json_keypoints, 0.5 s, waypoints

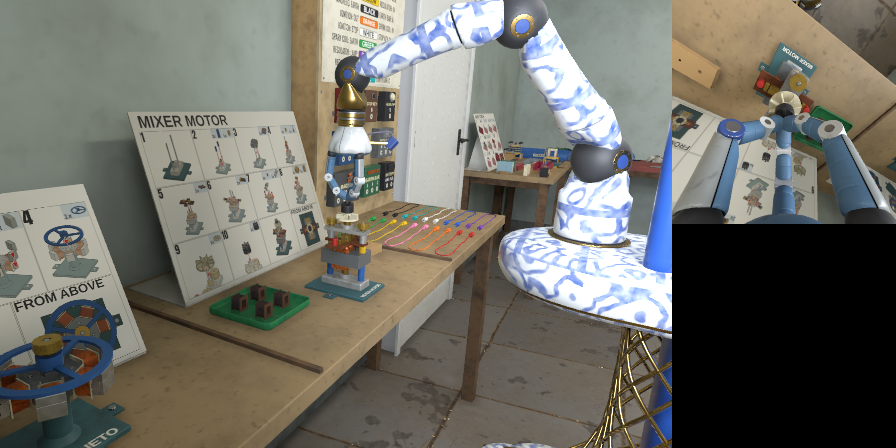R 529 221 215, 1 -1 -100, 1 100 -1, 0, tips 0 -8 143, 5 2 142, -6 3 142. Base. Camera 49 1142 412, 47 -85 -25, -87 -49 3
{"arm": {"points": [528.6, 222.1, 335.2, 529.3, 211.3, 215.3, 529.5, 231.3, 215.1], "thumb": [0.0, -8.3, 142.7], "index": [5.3, 2.5, 142.1], "middle": [-6.3, 3.1, 141.8]}, "base": [0.0, 0.0, 0.000]}

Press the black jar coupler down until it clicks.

{"arm": {"points": [528.7, 221.9, 323.9, 529.1, 205.2, 204.0, 529.5, 236.9, 203.8], "thumb": [0.0, -14.7, 147.5], "index": [11.7, 6.7, 146.7], "middle": [-11.5, 7.3, 146.3]}, "base": [-0.1, -1.0, 0.000]}
